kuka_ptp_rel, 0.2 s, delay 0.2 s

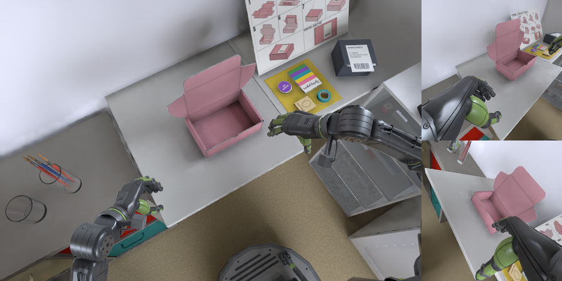R joints 44 56 -32 121 64 -81 18, 456 -223 129, 0 0 -100, 87 49 0, 96, tips 15 -13 123, 21 106 124, 4 106 125, -13 107 122, -28 104 102. L joints 47 51 -34 104 82 -70 26, 494 180 142, -18 -46 -87, -94 35 1, 35, tips 15 -21 125, 21 -71 125, 4 -72 125, -13 -72 122, -28 -74 109. Torso joints 388. Base. Camera 286 116 903, 34 -17 -92, -49 -87 -2

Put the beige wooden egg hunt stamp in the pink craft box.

R: PTP_REL {A1 -0.27, A2 0.27, A3 0.19, A4 -0.28, A5 0.27, A6 0.39, A7 -0.40}
L: PTP_REL {A1 0.29, A2 -0.34, A3 -0.26, A4 -0.03, A5 -0.36, A6 -0.16, A7 0.32}
SET_base({forward 24.6, left -20.8, turn_left -0.15})
